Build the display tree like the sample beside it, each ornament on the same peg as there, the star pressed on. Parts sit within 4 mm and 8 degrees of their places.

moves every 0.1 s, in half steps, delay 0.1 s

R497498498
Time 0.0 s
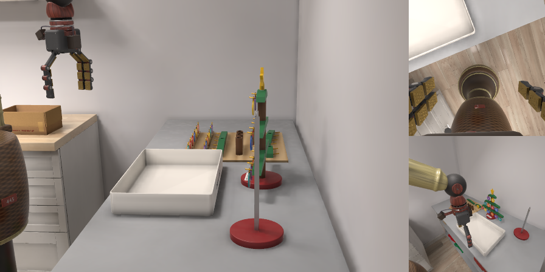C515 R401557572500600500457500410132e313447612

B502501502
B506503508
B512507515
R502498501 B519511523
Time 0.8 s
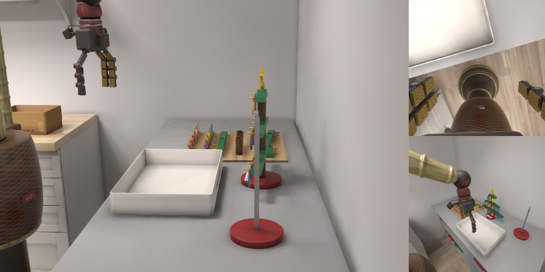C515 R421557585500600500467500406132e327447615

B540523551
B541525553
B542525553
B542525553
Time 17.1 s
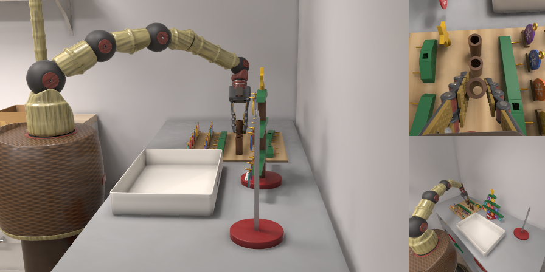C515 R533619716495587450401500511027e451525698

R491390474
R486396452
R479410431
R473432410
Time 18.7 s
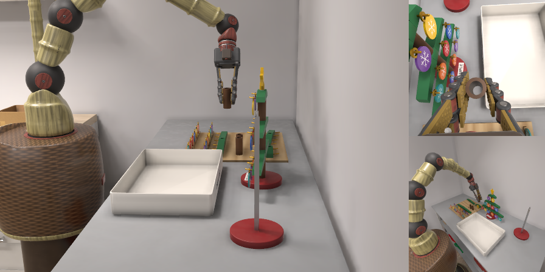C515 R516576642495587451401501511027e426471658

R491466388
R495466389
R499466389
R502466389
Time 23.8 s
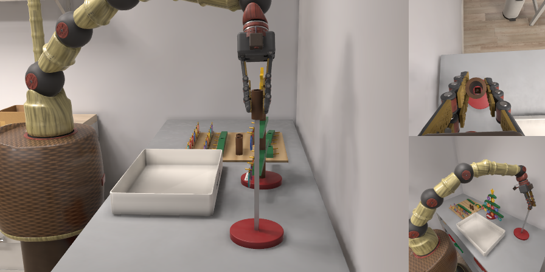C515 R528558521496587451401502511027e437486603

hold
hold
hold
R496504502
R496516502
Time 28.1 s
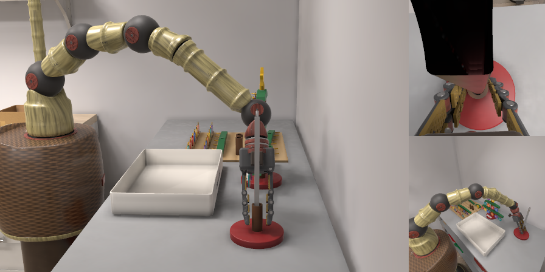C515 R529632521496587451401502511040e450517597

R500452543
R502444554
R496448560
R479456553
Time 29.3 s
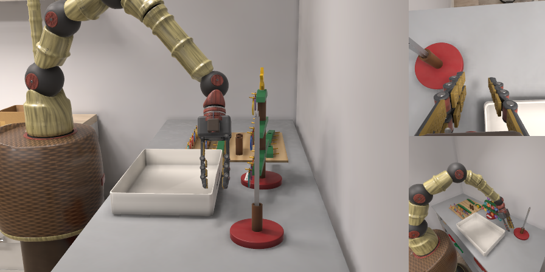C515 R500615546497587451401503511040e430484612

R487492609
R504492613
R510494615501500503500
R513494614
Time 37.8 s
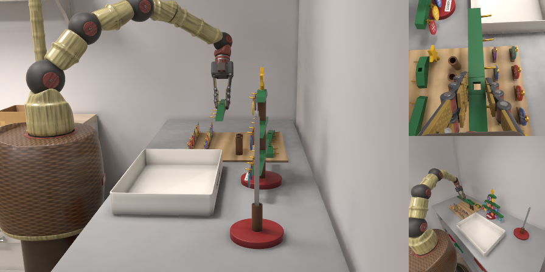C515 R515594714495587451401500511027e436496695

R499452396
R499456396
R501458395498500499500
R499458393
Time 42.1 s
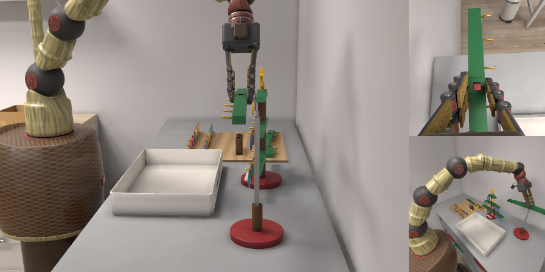C515 R519552522495587451401501511027e429478606

R497494505
hold
hold
R506496502
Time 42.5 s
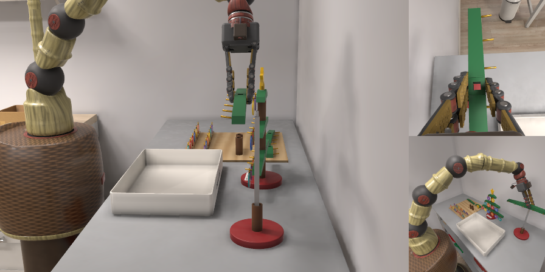C515 R519552523495587451401501511027e429477606

R516496501
R531500501
R539502499
R536506500
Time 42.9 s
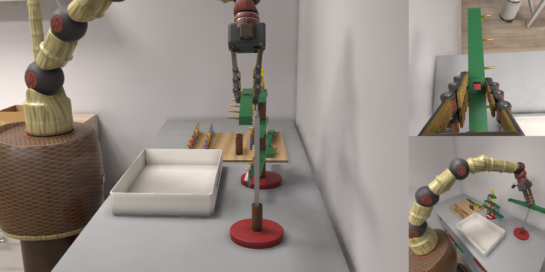C515 R523553523495587451401500511027e432480605

R523508501
R511510502
R501510503
R496510502
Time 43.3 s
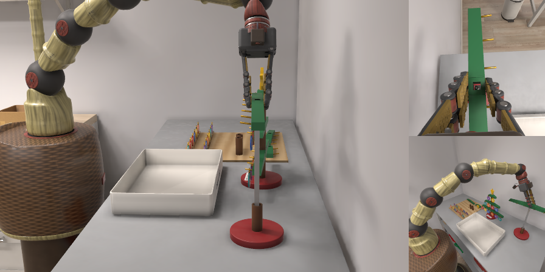C515 R529556522495587451401500511027e437486604

R496508502
R496506502
R498506503
R498506503
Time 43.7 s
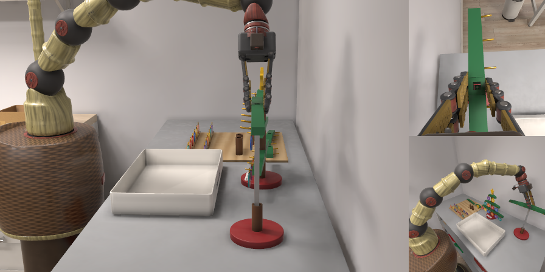C515 R529558522495587451401501511027e438486604

hold
R496502502
R496498502
hold
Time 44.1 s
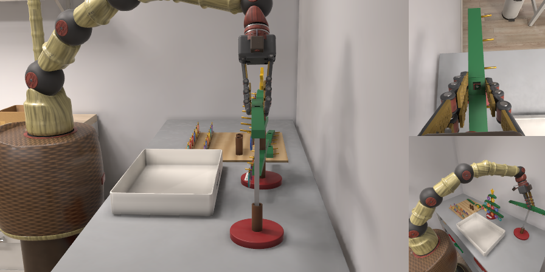C515 R529560522495587451401500511027e438486604

hold
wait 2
R498504503
R498516503
R496536502
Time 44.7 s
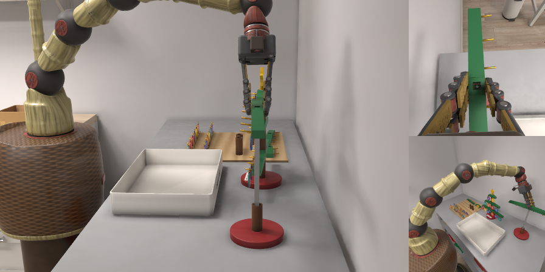C515 R529560522495587451401501511027e438486604

R496552502
R499570502
R499584502
R499590502
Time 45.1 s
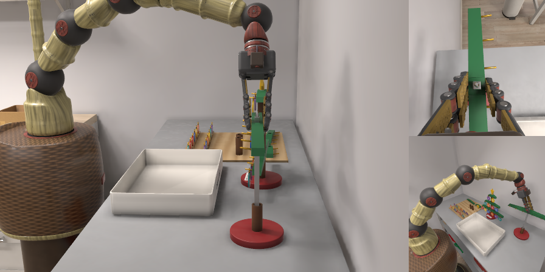C515 R529571522495587451401500511027e439489603

R499590502
R499588502
R499586502
R499584502
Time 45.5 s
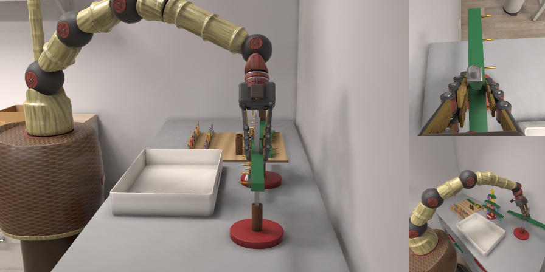C515 R528591522495587451401500511027e443497601

R499578502
R501564503
R501548503
R501532503
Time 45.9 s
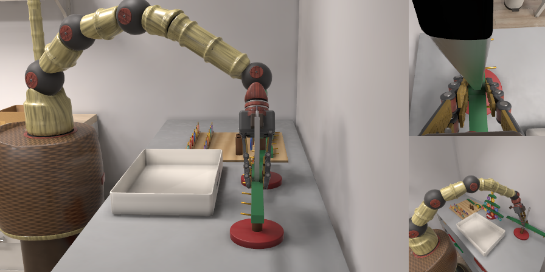C515 R528609522495587451401500511027e446505600

R501522503
R501512503
R501504503
R501498503
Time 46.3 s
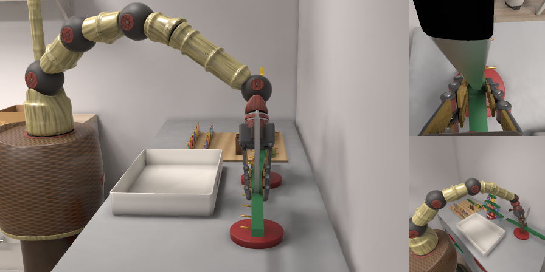C515 R528616522495587451401500511027e447508599

hold
hold
R499498502501500498512
hold
hold
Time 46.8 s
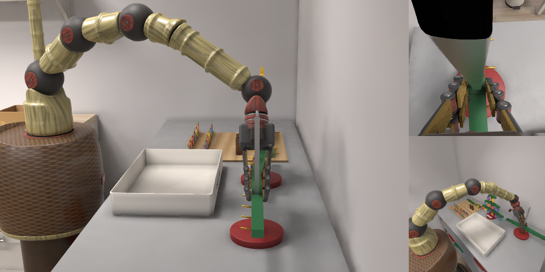C515 R528616522495587451401500511027e447508599

hold
hold
hold
hold
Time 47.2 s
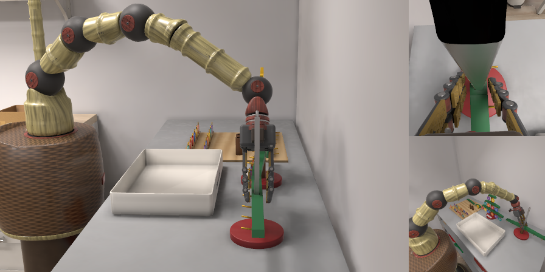C515 R529617522495587451401501511039e447508599

hold
R499496502
hold
hold
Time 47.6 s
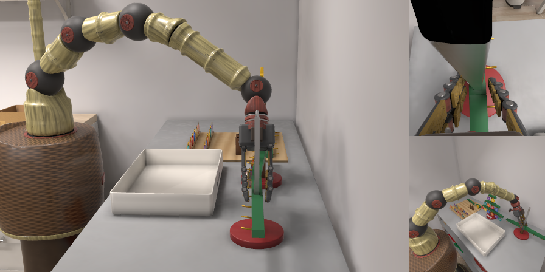C515 R529616522495587451401501511039e447508599

R497486508
R497476515
R500462529
R501454542
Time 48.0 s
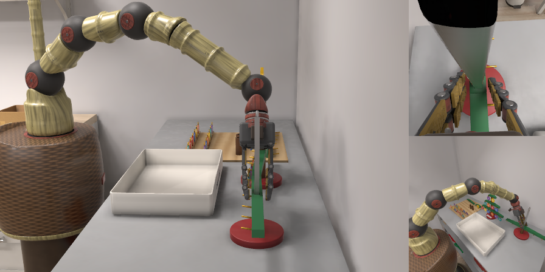C515 R529615523495587451401501511039e447507600

R499448555
R496448560
R478456555
R453468541
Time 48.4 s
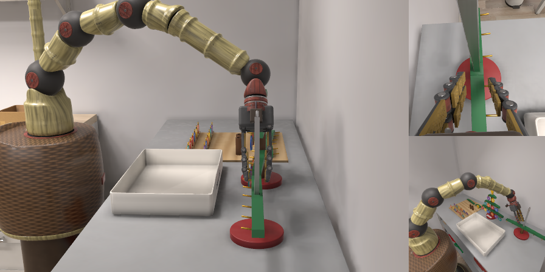C515 R529605534496587451401501511039e444498606

R425478529
R404484525
R393488530
R398490540
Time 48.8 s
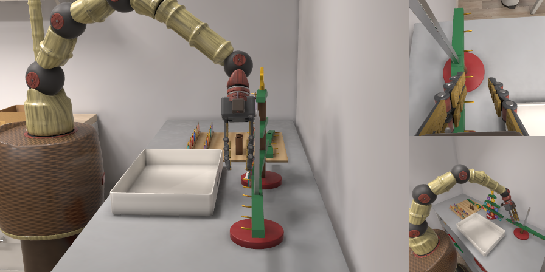C515 R515601540496587451401501510039e434486611

R420492559
R443496578
R476500597
R501502607
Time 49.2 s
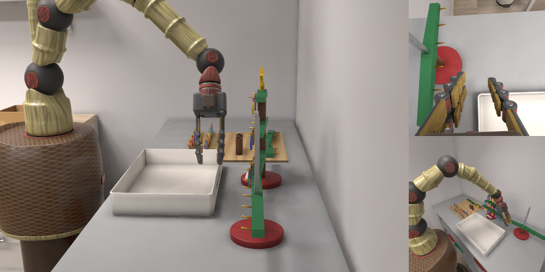C515 R498599552496587451401502510039e423475618

R518504613
R524504612
R527504612
R527504612
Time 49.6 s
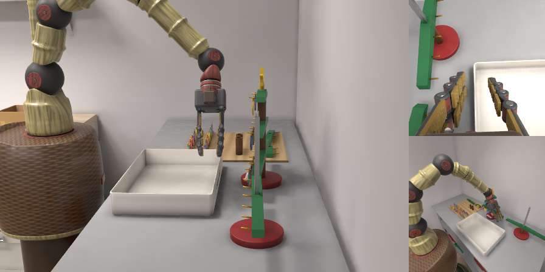C515 R500601575496587450401501511039e423474628

R527504612
R525504610
R524506612
R525506610
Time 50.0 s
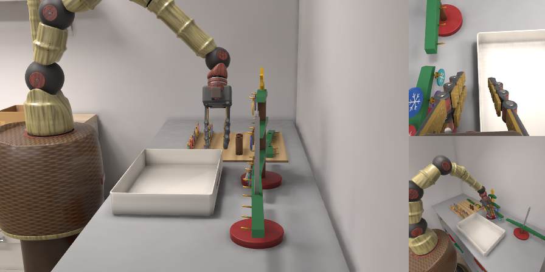C515 R506602598495587450401501511039e427476638

R526504609
R526504609
R526504609
R525504610
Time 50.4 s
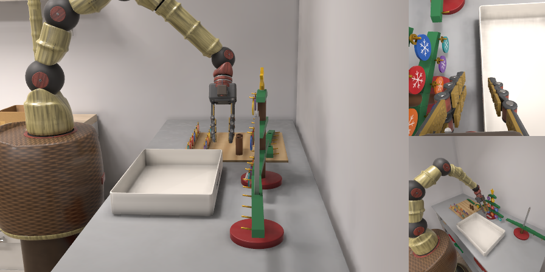C515 R511604621495587450401501511039e431479649

R524506608
R524506608
R525504606500500500500
R524504605
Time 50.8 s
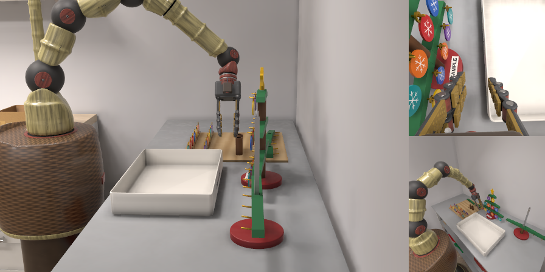C515 R517605645495587450401500511039e436484660

R524506605
R524504608
R523506607
R524508605
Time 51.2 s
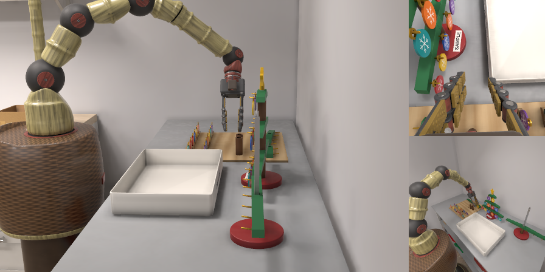C515 R523607668495586450401500511039e441492672

R523514602
R524518600
R520520593
R516520580
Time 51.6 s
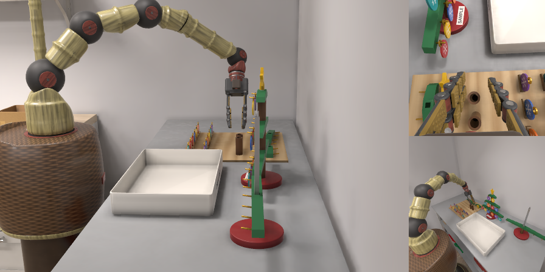C515 R528610691494586450401500511039e446504684

R514518562
R511514545
R506508528
R502504518
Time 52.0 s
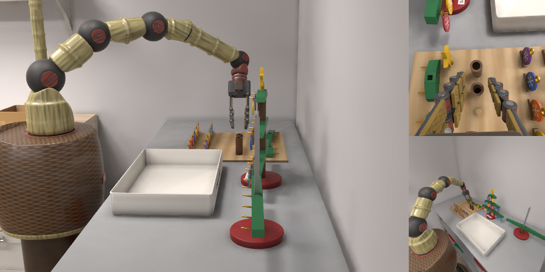C515 R532615705494586450401500511039e449515692

hold
hold
hold
hold
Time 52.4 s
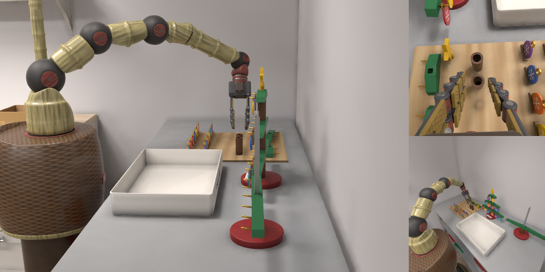C515 R532616708495586450401500511039e449518694

hold
R498496496
R497496493
hold
R497496493
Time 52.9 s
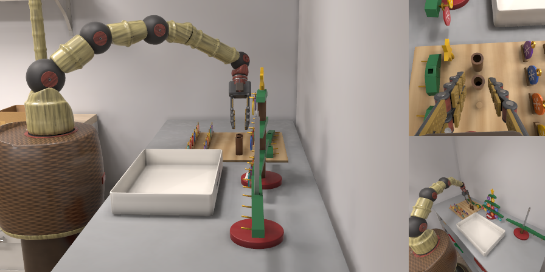C515 R532616708495586450401500511039e449517694

hold
hold
R497504498
R495514497
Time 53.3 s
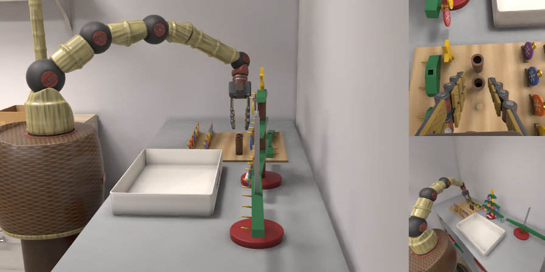C515 R532616707495587450401500511039e449517693

R494530491
R493542488
R494550484
R496550485
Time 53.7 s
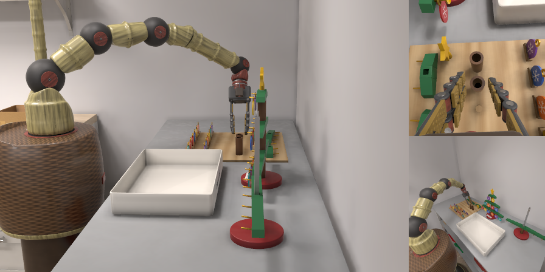C515 R532622706495586450401500511039e450520693

R496542488
R495530489
R496518492
R497510493
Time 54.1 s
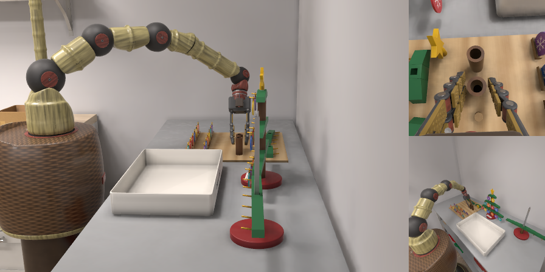C515 R531632704495586450401500511039e451524693

R498502496
hold
R497496498500500500481
hold
hold
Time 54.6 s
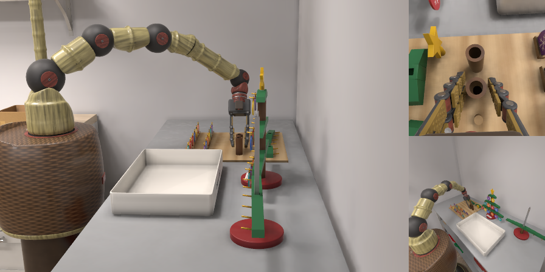C515 R531634703495586450401500511039e452525693

hold
hold
hold
hold
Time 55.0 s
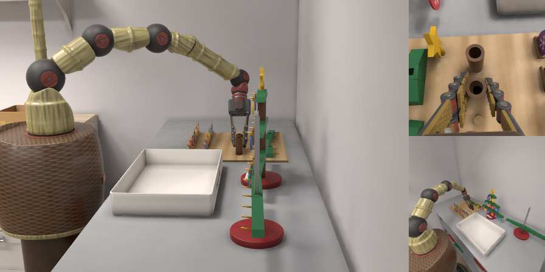C515 R531634703495586450401500511027e452525693

hold
hold
hold
R498486496
R498474496
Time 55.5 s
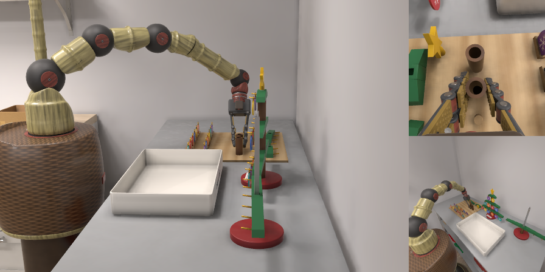C515 R531634703495586450401500511027e452525693

R497456498
R497442498
R498420499
R496404495
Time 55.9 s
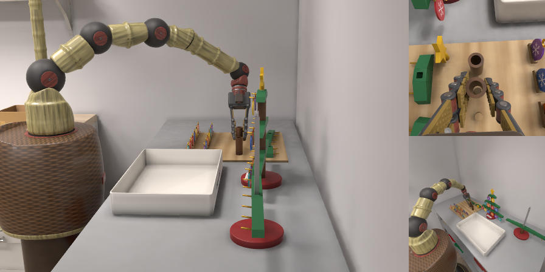C515 R531624703495586450401500511027e450520692

R493390488
R491388474
R486398452
R481412432
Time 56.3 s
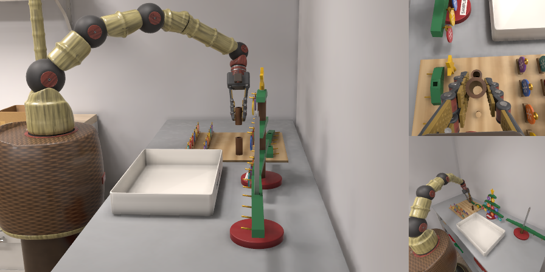C515 R530603700495587450401501511027e446507689

R475432411
R471446399
R468460392
R468462392
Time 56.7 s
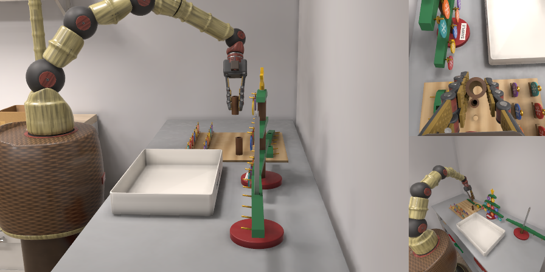C515 R525590681495587450401501511027e439491678

R470464393
R470464393
R471464392500500500500
R474464391
